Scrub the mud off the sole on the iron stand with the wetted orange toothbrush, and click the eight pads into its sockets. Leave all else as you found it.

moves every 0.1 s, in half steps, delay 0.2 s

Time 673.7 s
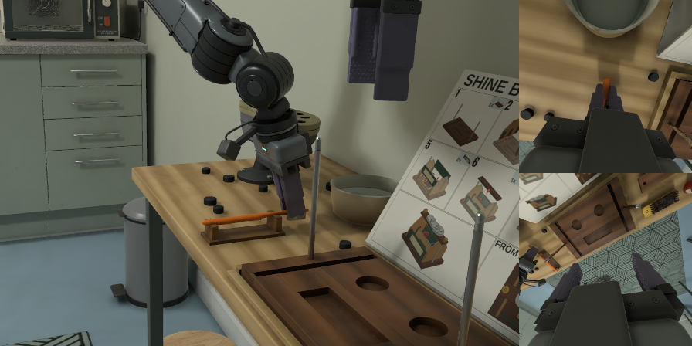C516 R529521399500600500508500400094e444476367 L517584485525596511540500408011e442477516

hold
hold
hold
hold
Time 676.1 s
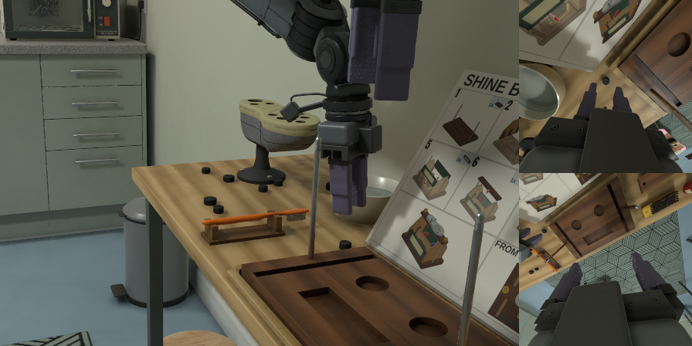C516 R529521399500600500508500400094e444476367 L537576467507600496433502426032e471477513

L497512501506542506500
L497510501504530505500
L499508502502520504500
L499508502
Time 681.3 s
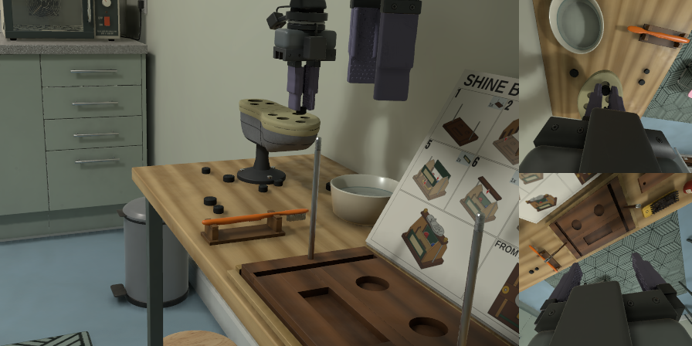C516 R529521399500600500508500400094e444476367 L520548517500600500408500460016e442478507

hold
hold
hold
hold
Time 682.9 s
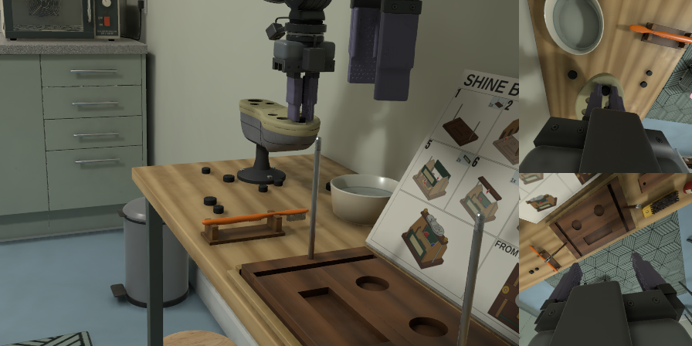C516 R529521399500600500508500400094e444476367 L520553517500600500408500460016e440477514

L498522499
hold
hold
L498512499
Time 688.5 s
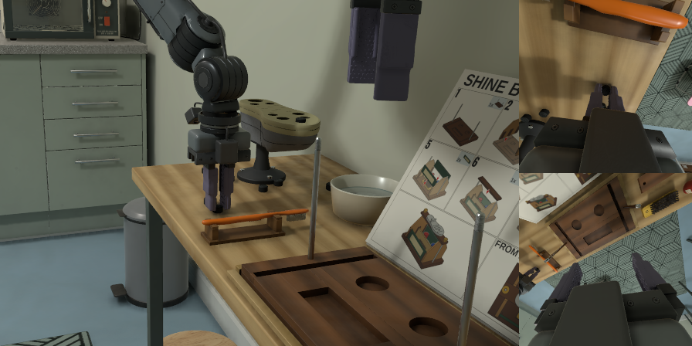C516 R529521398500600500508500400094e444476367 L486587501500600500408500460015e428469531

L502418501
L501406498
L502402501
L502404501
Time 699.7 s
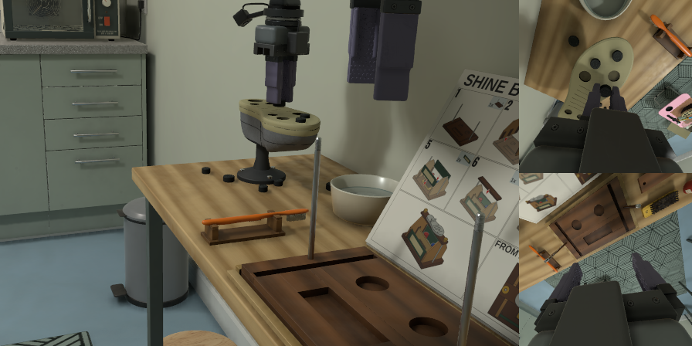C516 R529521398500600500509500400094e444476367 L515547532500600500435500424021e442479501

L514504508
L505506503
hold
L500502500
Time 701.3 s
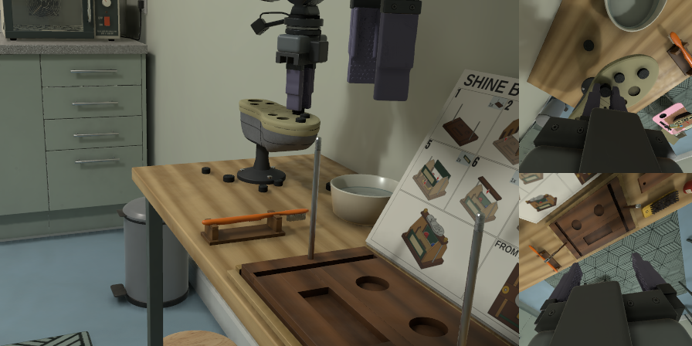C516 R529521399500600500508500400094e444476367 L520552535500600500440500420021e444478508

hold
L498502499
hold
L498502499500498500510
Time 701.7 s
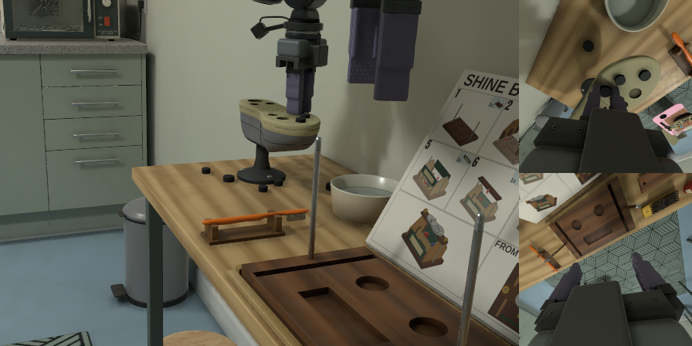C516 R529521399500600500508500400094e444476367 L520553535500600500440500420021e444478509

L498502499500498500506
hold
hold
hold
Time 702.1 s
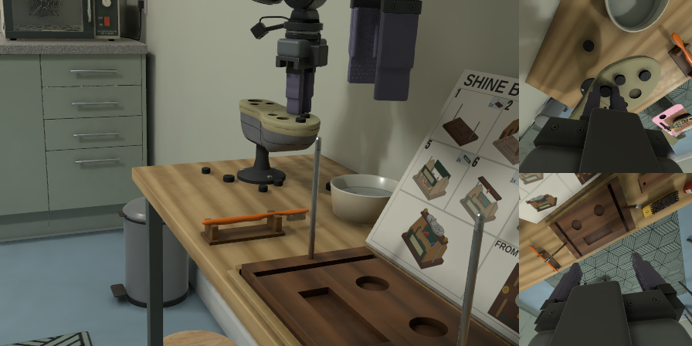C516 R529521399500600500508500400094e444476367 L520553535500600500441500419029e443478509

hold
hold
hold
hold
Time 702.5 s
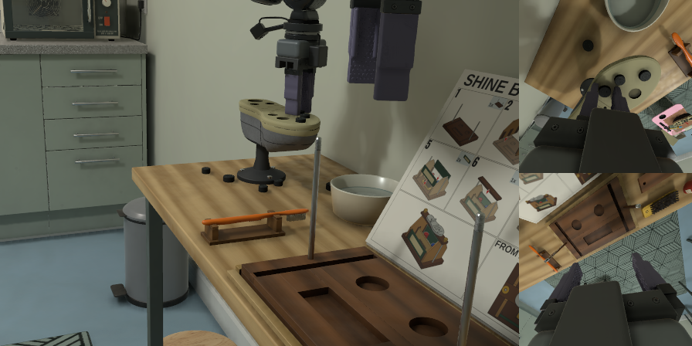C516 R529521399500600500508500400094e444476367 L520553535500600500441500419027e443478509

L502486501500498500519
L506474501502494501500
L513478501501482503500
L521488504501470503500
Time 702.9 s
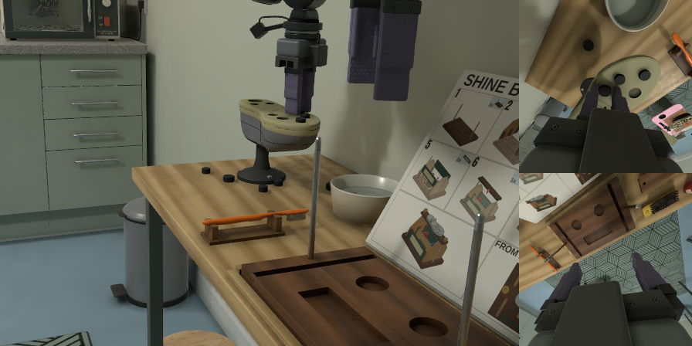C516 R529521399500600500508500400094e444476367 L520551535500600500442500419027e445479506

L530494509501458503500
L536498510501448506500
L541500509500442507500
L541500509501440506500
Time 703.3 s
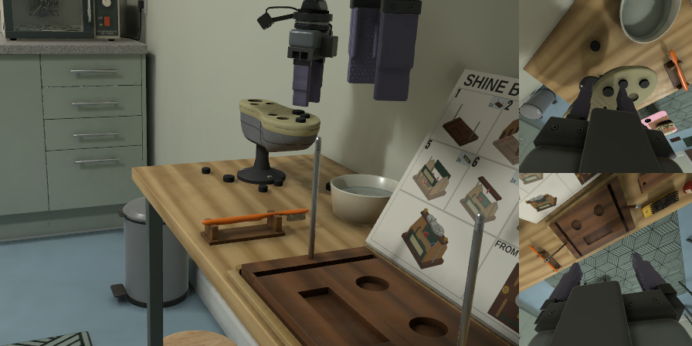C516 R529521399500600500508500400094e444476367 L526549537497600500465499406046e452479504

L541502509501440506500
L539508510501438506500
L534520507500438507500
L521534504499440506500
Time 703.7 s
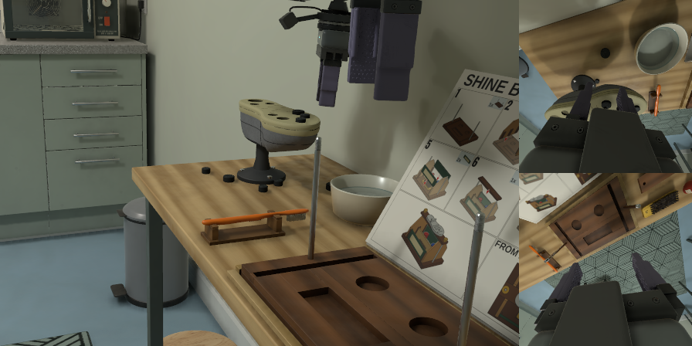C516 R529521399500600500508500400094e444476367 L535549539493600498511499401046e461479505

L512550500497440505500
L506564499497438505500
L503570499498440503500
L501570498498442503500
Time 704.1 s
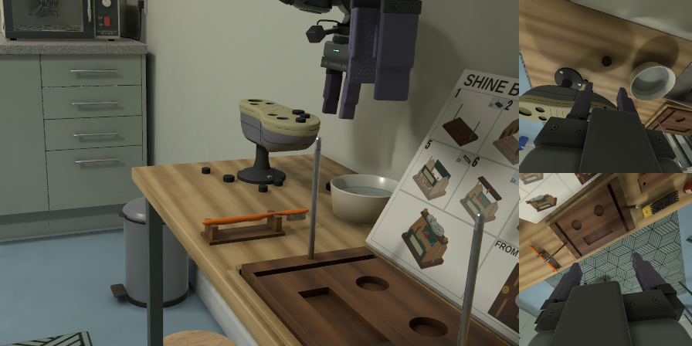C516 R529521399500600500508500400094e444476367 L539561539490599491561499421046e468478507

L499564497498450503500
L501554498498460503500
L500546500499474502500
L500538500500486500500
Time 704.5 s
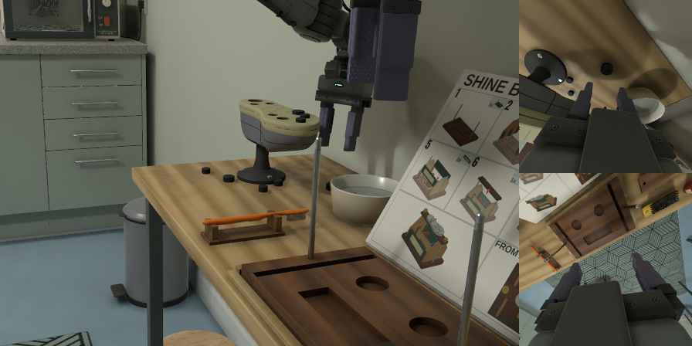C516 R529521398500600500508500400094e444476367 L539575539491598485587500450046e475477509

L500524500
L500512500
L501506498
hold
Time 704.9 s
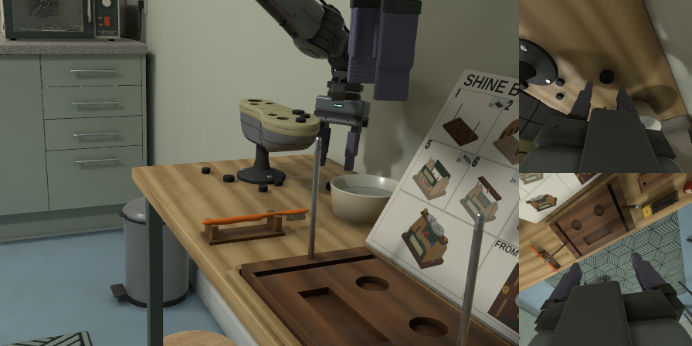C516 R529521399500600500508500400094e444476367 L539581539492598484590500456046e479475511

hold
hold
hold
L500508500
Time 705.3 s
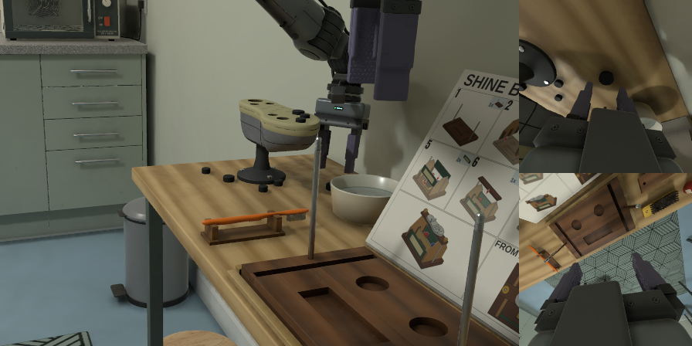C516 R529521399500600500508500400094e444476367 L539581539492598485589500455046e479475511

L501516503
L501524503
L502530501
L500528500
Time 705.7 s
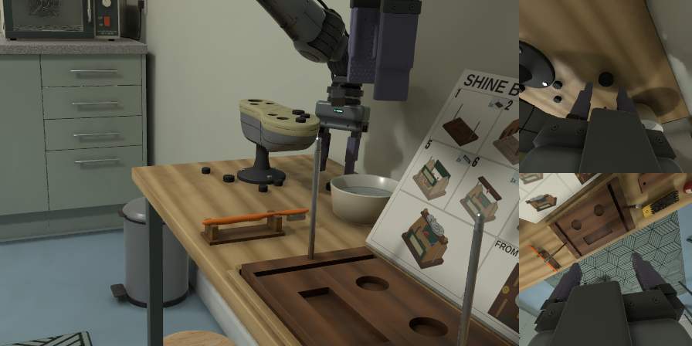C516 R529521399500600500508500400094e444476367 L539584539492598485589500455046e482474513

L500520500
L500510500
hold
hold
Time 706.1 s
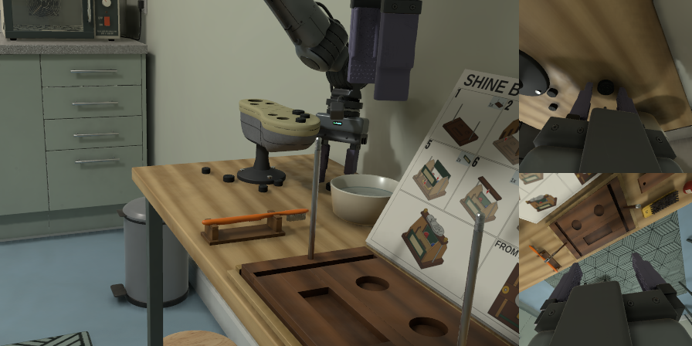C516 R529521399500600500508500400094e444476367 L539589539492598485589500455046e487471516

L500500500500500500460
L500500500500500500460
L500500500500500500460
L500500500500500500460
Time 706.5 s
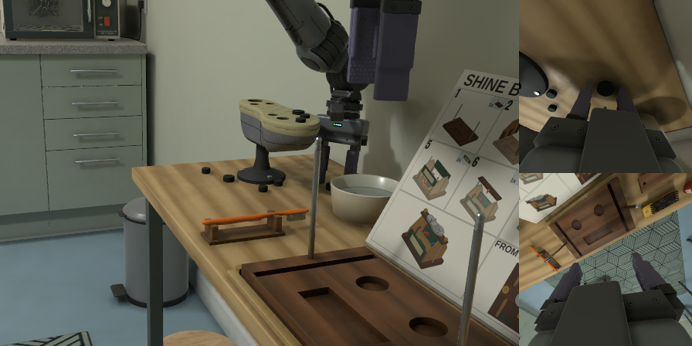C516 R529521399500600500508500400094e444476367 L540589539492598485589500455046e487471516

L500500500500500500470
hold
hold
hold
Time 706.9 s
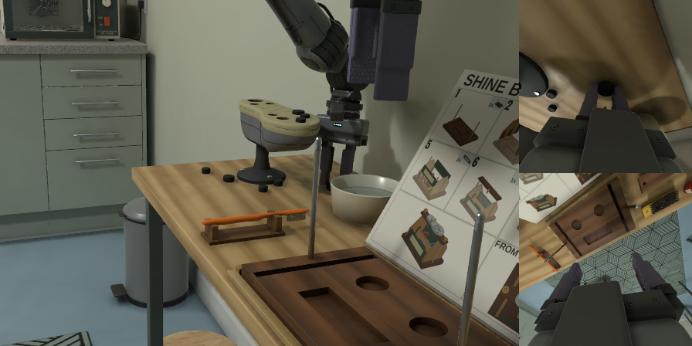C516 R529521399500600500508500400094e444476367 L540589539492598485589500455028e487471516

L500486500
L500470500
L498450499
L500430500
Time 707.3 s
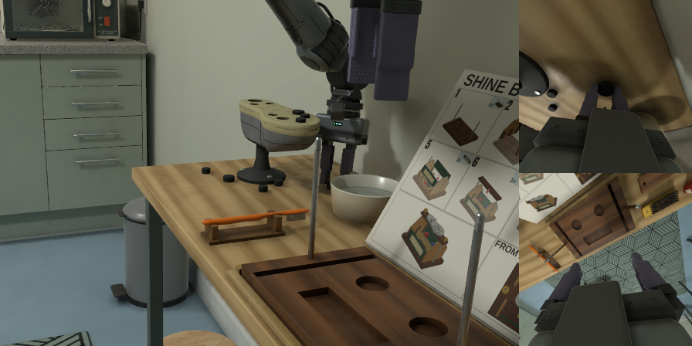C516 R529521399500600500508500400094e444476367 L540587539492599485589500455028e483473514

L498414499
L498402499
L500398500
L499404502
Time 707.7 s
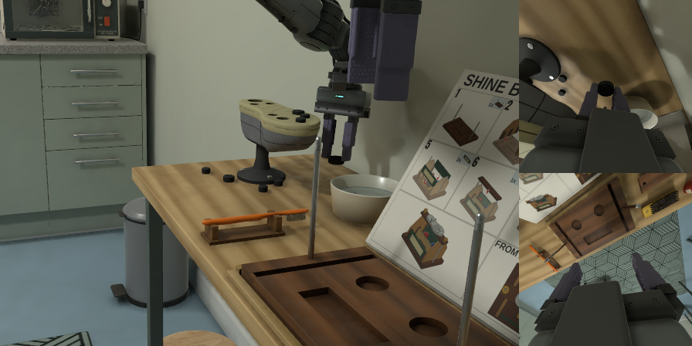C516 R529521399500600500508500400094e444476367 L539570539492599485589500455029e472478505

L488420509
L473440516
L456464529
L439484542
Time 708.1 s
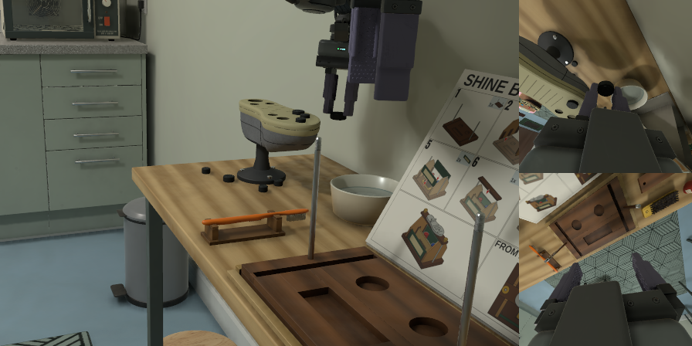C516 R529521398500600500508500400094e444476367 L538551540492599485589500455029e467479499

L424494551
L416498556
L416500556
L416502556
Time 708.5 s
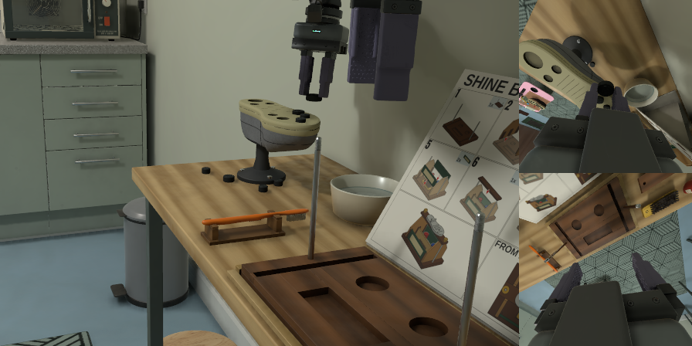C516 R529521399500600500508500400094e444476367 L523547550492598484589500455029e461479497

L425502550
L436500543
L454500533
L469502523
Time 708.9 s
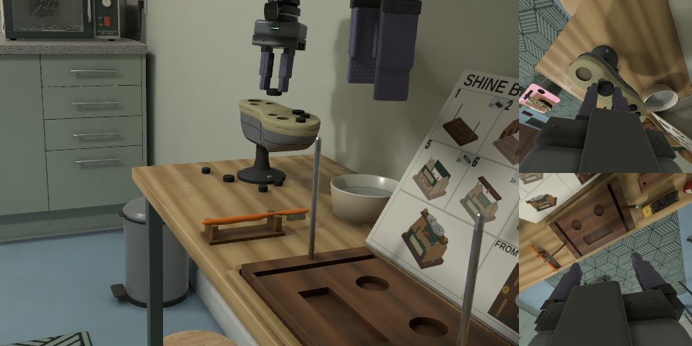C516 R529521399500600500508500400094e444476367 L505547561492598484589500455029e458480497

L484506511
L493508503
hold
hold
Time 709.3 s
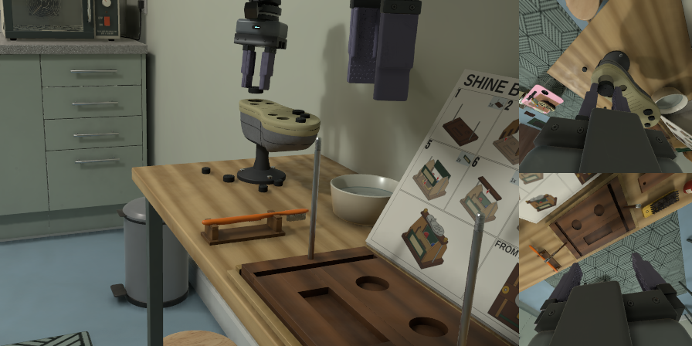C516 R529521399500600500508500400094e444476367 L499548565492598485589500455029e457480498

hold
hold
hold
hold
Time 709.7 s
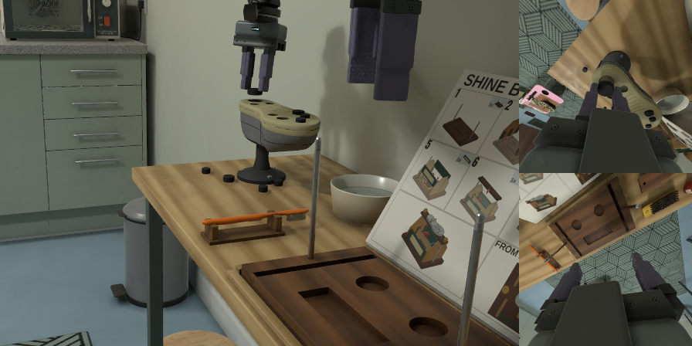C516 R529521399500600500508500400094e444476367 L499548565492598485589500455029e457480498

hold
L500508500
L502514501
L502516501
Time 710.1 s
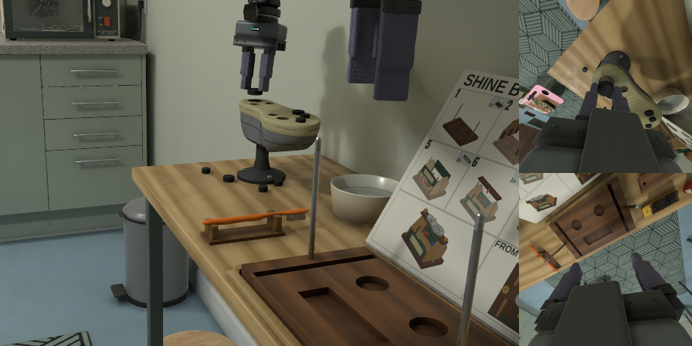C516 R529521399500600500508500400094e444476367 L499548565492598485589500455029e457480498

L500514500
L500512500
L500510500
L500508500
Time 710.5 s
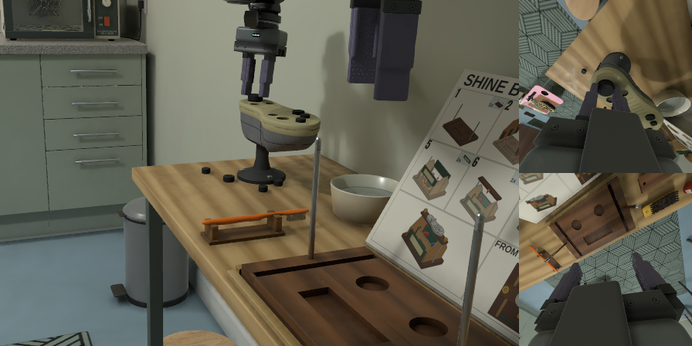C516 R529521398500600500508500400094e444476367 L500552565492598485589500455029e457480499

hold
hold
L498508499
L498514499
